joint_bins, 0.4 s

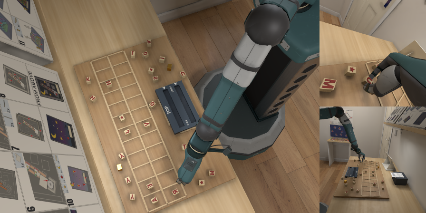R joints -34 66 91 -15 -2, 555 352 40, 1 -2 -100, 81 58 0, 6, tips 15 31 124, 16 60 126, 6 43 75. Torso joints 779. Base. Camera 753 526 1206, -17 -35 -92, -92 38 2

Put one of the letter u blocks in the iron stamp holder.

128 128 128 128 128 6 128 128 128 128 128 128 128 128 126 128 128 128 128
